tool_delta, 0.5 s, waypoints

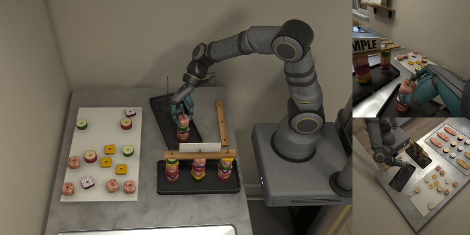R 32 946 833, 17 86 -47, -94 0 -33, 17, tips 12 19 104, 14 60 105, 5 37 53. Base. Camera 1055, 1 75 66, 100 -1 0

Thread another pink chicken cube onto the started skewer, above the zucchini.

R499500503500500500486t500503500i500496500m500500500 B500500500
